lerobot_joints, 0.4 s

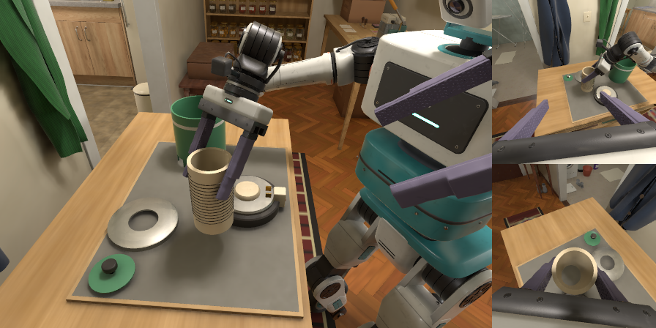R joints 71 30 -51 113 -119 99 41, 524 -85 1030, 49 24 -84, 43 -90 0, 81. L joints 98 63 -40 135 104 -86 -133, 366 144 1209, 60 -49 -64, -57 -82 9, 128. Torso joints 335. Camera 623 327 1380, -32 -74 -59, -92 38 2
{"right_j1.pos": 71.5, "right_j2.pos": 30.4, "right_j3.pos": -50.6, "right_j4.pos": 112.8, "right_j5.pos": -119.4, "right_j6.pos": 99.5, "right_j7.pos": 40.5, "right_grip.pos": 63, "left_j1.pos": 98.2, "left_j2.pos": 63.4, "left_j3.pos": -39.8, "left_j4.pos": 135.2, "left_j5.pos": 103.6, "left_j6.pos": -86.3, "left_j7.pos": -133.0, "left_grip.pos": 100, "t1.pos": 335.5}

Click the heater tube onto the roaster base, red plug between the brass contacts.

{"right_j1.pos": 81.5, "right_j2.pos": 31.4, "right_j3.pos": -62.0, "right_j4.pos": 116.5, "right_j5.pos": -118.9, "right_j6.pos": 103.1, "right_j7.pos": 65.5, "right_grip.pos": 56, "left_j1.pos": 98.4, "left_j2.pos": 63.3, "left_j3.pos": -39.7, "left_j4.pos": 135.0, "left_j5.pos": 103.7, "left_j6.pos": -86.5, "left_j7.pos": -133.0, "left_grip.pos": 100, "t1.pos": 334.2}
